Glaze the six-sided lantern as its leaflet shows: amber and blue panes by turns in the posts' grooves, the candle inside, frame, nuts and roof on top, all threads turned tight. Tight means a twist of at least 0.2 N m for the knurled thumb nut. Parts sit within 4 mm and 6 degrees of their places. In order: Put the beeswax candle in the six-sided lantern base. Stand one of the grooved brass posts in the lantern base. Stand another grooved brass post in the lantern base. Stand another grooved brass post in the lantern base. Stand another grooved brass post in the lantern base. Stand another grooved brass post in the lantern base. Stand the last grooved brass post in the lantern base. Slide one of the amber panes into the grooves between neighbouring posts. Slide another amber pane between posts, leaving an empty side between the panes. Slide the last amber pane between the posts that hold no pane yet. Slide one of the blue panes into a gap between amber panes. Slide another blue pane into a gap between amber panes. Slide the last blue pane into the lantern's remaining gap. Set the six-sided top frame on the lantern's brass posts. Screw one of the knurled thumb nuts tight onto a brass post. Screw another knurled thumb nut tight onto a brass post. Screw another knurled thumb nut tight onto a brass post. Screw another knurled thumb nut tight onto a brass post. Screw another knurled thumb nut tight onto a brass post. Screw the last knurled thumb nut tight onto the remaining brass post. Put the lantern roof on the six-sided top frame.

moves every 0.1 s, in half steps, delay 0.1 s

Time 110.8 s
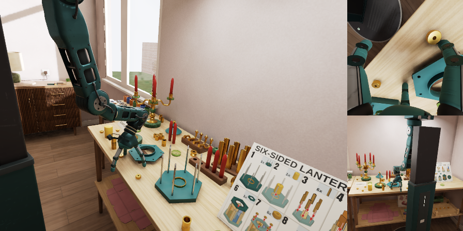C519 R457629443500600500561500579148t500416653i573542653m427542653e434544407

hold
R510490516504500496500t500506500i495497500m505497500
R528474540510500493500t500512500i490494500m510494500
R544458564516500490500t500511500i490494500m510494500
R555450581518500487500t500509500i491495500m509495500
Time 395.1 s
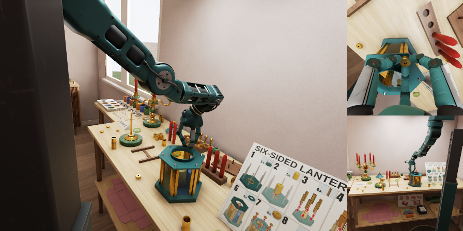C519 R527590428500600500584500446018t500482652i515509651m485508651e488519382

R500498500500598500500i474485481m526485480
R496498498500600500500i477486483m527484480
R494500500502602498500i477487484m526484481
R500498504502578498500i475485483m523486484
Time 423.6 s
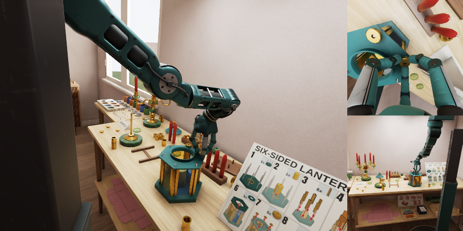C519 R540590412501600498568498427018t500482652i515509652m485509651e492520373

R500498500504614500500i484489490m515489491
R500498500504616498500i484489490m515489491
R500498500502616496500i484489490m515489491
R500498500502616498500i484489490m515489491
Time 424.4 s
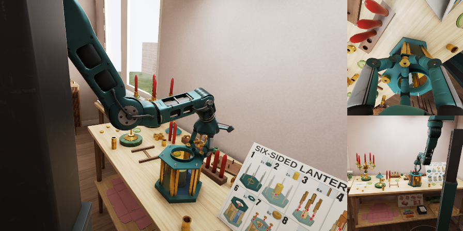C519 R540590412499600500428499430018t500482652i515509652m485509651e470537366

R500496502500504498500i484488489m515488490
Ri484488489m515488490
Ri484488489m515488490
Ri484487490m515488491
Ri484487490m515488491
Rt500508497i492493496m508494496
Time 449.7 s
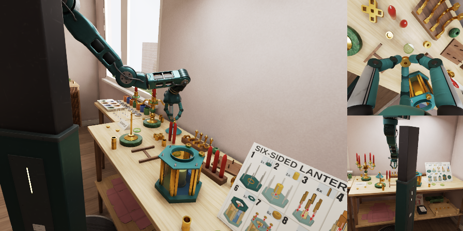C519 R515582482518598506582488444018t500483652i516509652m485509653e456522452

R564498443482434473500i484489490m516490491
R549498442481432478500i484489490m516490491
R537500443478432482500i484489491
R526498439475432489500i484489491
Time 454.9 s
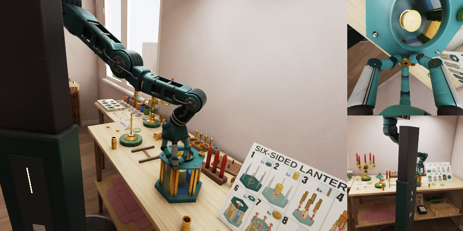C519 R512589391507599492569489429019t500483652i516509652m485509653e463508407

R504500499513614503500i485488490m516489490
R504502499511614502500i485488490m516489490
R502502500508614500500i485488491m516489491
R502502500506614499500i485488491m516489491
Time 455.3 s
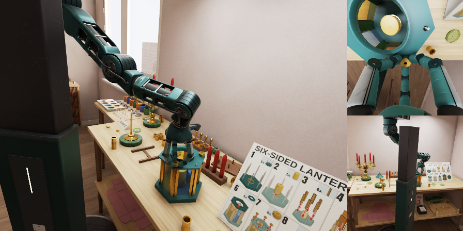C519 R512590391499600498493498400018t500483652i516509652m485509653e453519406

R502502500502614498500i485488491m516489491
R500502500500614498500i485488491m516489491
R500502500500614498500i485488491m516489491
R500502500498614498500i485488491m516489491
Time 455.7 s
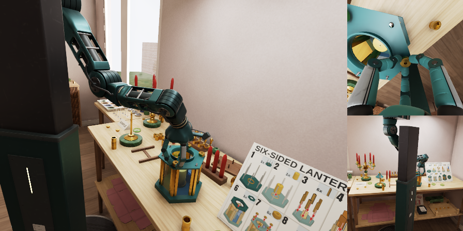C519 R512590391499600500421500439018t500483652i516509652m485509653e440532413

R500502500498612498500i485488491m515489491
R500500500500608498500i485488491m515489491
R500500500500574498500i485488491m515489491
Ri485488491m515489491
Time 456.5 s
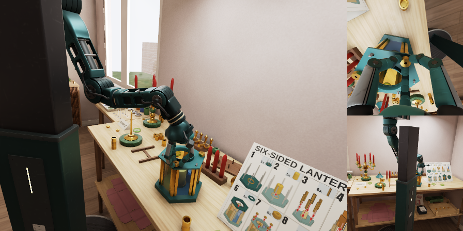C519 R513590391500600499402500519019t500483653i516509652m485509653e435537421

R500500500502498500500t500504498i496496498m504497498
R500500500502494500500t500499500i500500499m500500501
R498498500500462502500t500499500i501500500m499500500
R498494500500420502500t500498500i501501500m499501500
R500492500500394500500t500498500i502501500m498501499
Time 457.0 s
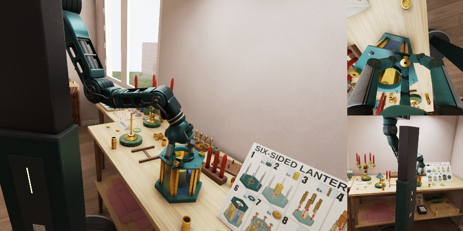C519 R512589391499600500400499500023t500480653i518510652m484509654e436536418

R502490498500388500500t500496500i504502500m496502500
R502492498502386500500t500495499i504502500m494503499
R500496500502386500500
R500498500500386500500t500498500
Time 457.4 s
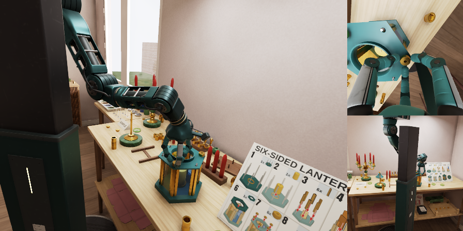C519 R513588391500600499433499426032t500476652i521512652m480512653e445528410

R502500500498386502500
R502498502497386503500
R500496502492386500500
R498496502489386498500
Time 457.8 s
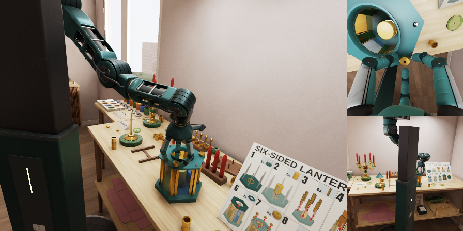C519 R513588391501600497510497401035t500474653i522513652m478513652e459512405

R497496503489386496500
R497496503493386495500m501500500
R496498501495388497500
R500498500498388498500
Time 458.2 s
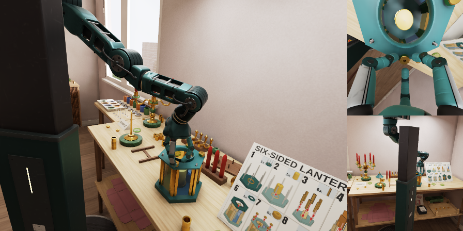C519 R512587391509599494581490442035t500474653i522513652m478513652e464508409

R502500500500386502500
R502502500499386506500
R502502502498386511500
R502502502494386511500
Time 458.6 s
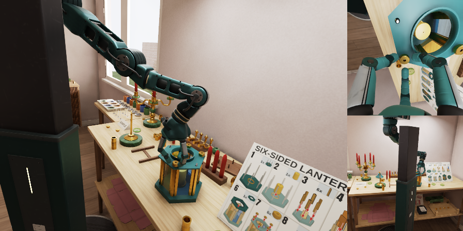C519 R513587390508600502597491521034t500474653i522513652m478513652e465509414

R500502502492386510500
R498502502493386506500
R498500502495386503500
R498500500496386501500
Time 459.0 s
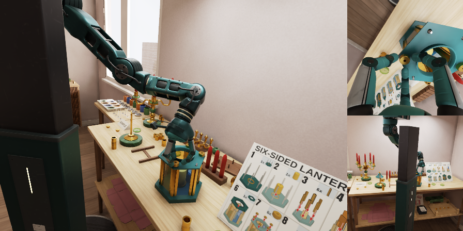C519 R513587391500600501549499587034t500474653i522513652m478513652e456522422

R498500500498388498500
R498504500500386500500
R498508500500386500500
R500510500500386498500
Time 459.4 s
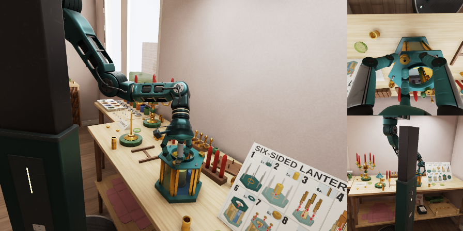C519 R513588391499600500468499595034t500474653i522513652m478513652e442533424

R500508498502390498500
R498506498500424498500
R500504500500468498500m498501501
hold
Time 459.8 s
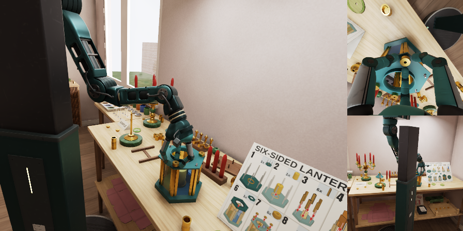C519 R512589391500600499417500556034t500474653i522513652m479512652e436537423

hold
Rt500502500i499499500m500500501
R500502500500504500500t500506500i496498500m503498501
hold
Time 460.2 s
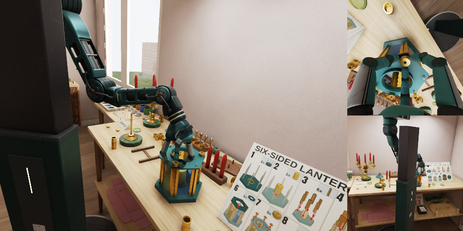C519 R513589391500600500417500556030t500477653i521512652m480511652e436537423

R500500502500510500500t500506500i496498500m504497500
R500500502500546502500i496498500
R500500500500586502500t500502499i498499499m503498499
R500500500500606500500t500507496i492496496m508495496
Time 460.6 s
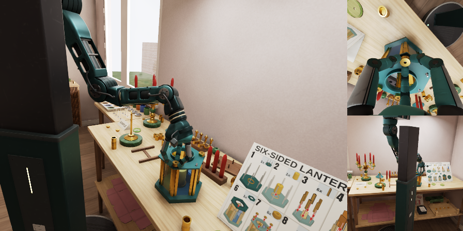C519 R513589391499600501440499580022t500480653i517510652m484509653e439535424

R500500500500612500500t500512494i487493493m513492493
R500500500500614500500m513492493
R500498502498614500500t500514494i487492493m515491492
R500498502500614500500t500514493m515491491
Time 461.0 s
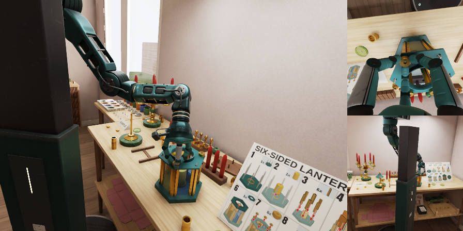C519 R513590391500600500519499598019t500481652i516509651m486508652e452526424

R500498502504614499500
R498496500507614496500i487492493m514491492
R498496500509614492500
R498494502506614489500i487492492m514491491
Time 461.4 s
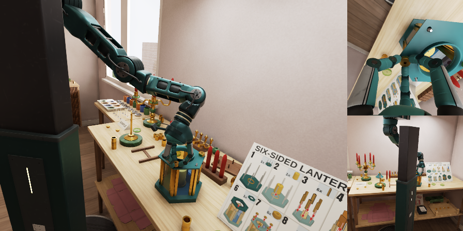C519 R513590390505600503586495551019t500482652i516509651m486508652e465511416

R498494502503614487500
R499494504502614491500i486491492m515490490
R501494504501614494500t500514493i486491492m516490490
R503494503502614498500t500515493i486491491m517489489
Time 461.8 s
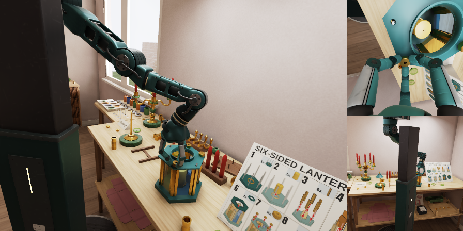C519 R512589391511599496595488471019t500482652i515509651m485509652e465508411

R503496503502614502500i486491491m517489489
R504496501507614505500i485491491m517488489
R504496501511614504500i485491491m517488489
R504498499513614501500m517488489
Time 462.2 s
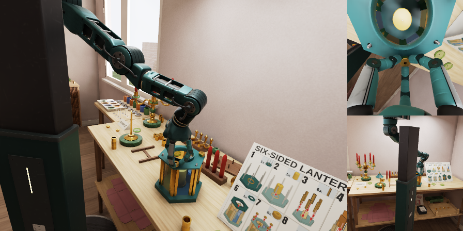C519 R512590391502600494541493409019t500482652i515509651m485509652e463508405

R502498500512614499500i486491492m517488489
R502498500508614498500i486491492m517488489
R502498500504612499500i486491492m517488489
R502498502502612498500t500514493i487491492m517488489
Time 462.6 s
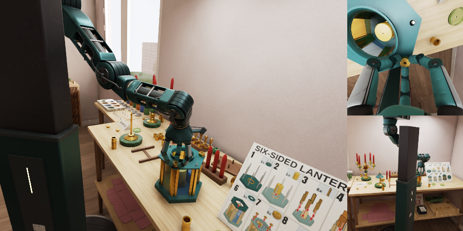C519 R512590391499600499460499408019t500482652i515509651m485509652e449523407

R500498502500614498500i487491492m516488489
R500498502500614498500i487491492m516488489
R500498502500614498500i486491492m516488489
R500498500498614498500t500515493i485490492m516488489
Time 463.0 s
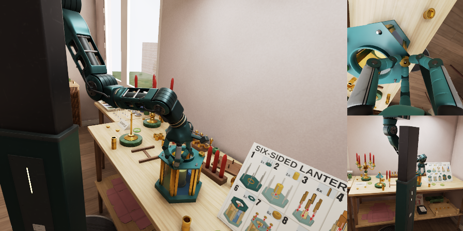C519 R512590391499600501405499469019t500482652i516509651m486508651e438534416

R502496500498606498500i485490492m516488489
R502496500498568498500i485490491m516488489
Ri485490491m516488489
Ri485490492m516488490
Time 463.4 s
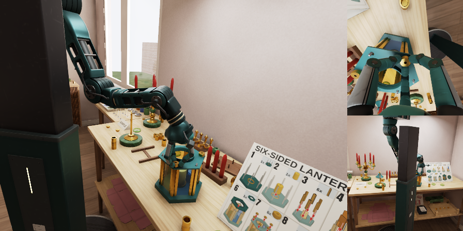C519 R513590391500600501402500519018t500482652i516509651m486508651e435537420

Rt500514493i486490492m515488490
Rt500511495i489492494m512491493
Rt500504499i496497499m504497498
R500496500498490500500t500499500i501500500m499500500
R500494500500452502500t500499500
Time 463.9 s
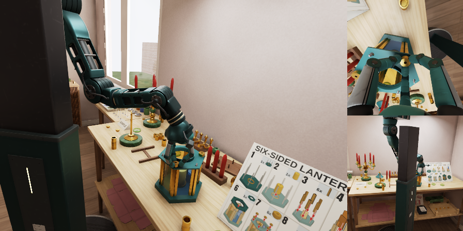C519 R513589391500600500402500518020t500481653i517510652m485509652e435537421

R500492498500412502500t500498499i501500499m499501499
R500492498500390502500t500498500i501501499m498501500
R500494498500386500500t500497500m497502500
R500496498500384500500t500497500m497502500
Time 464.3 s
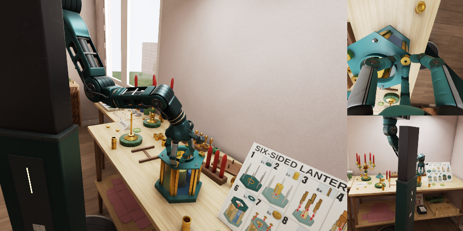C519 R513588391500600500410500456024t500479652i518511651m483510651e440532414

R498498500500386502500i501501501m497502501
R498500500500386502500i502501501
R500500500498386502500t500499500m498501501
R500498502495386503500
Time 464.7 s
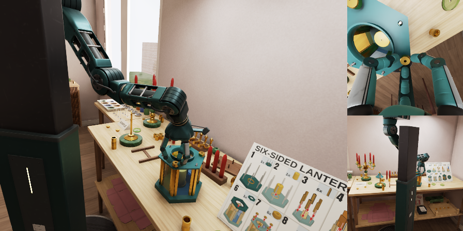C519 R513588391500600499473499404030t500476652i520512652m480511652e453520406

R498498502492386502500
R498496502489386498500
R498496502490386494500
R498498502493386495500
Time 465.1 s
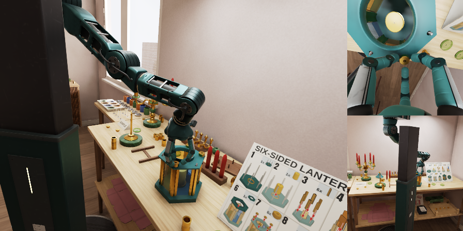C519 R513587391505600493553492416031t500476652i521512652m479512652e463509407

R496498501498386498500
R498498500500386500500
R500500500500386502500
R502502500497386507500
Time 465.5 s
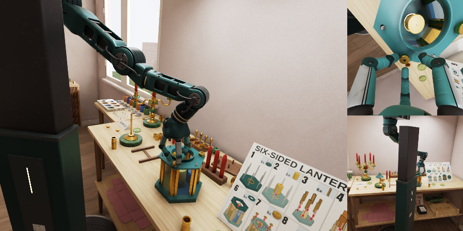C519 R512587391510599499598490483031t500476652i521512652m479512652e465508412

R502502502496386509500
R502502502494386511500
R500502502492386510500
R500502502493386506500
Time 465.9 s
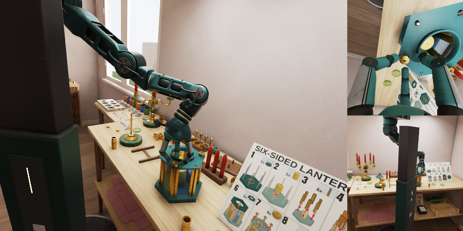C519 R513587391502600503578497563031t500476652i521512652m479512652e462515419

R498502502496386501500
R498500500498386500500
R498502500498386498500
R498506500500386498500
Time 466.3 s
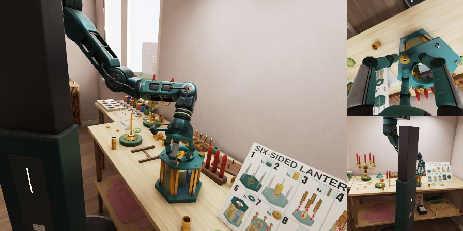C519 R513587391499600501505499600031t500476652i521512652m479512652e448529424

R498510500500388500500
R500510500500388500500
R500508500500394498500
R498506498502432498500
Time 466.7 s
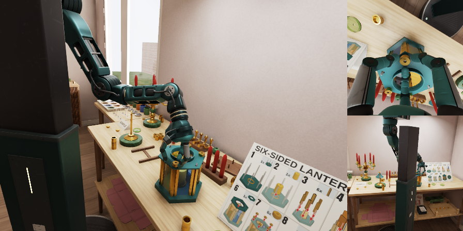C519 R513589391499600500430499572030t500476652i521512652m481511652e437536424

R500504500502474498500m497502501
hold
hold
R500500500500502500500t500502500i498499500m501500501
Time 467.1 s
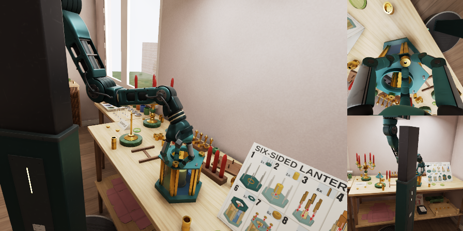C519 R513589391500600500417500555030t500476652i521512652m481511652e436537423

R500500500500504500500t500504500i496498500m503498500
Rm503498500
R500500502500510500500t500504500i496498500m504498500
R500500502500546500500t500501500i499499500m501499500
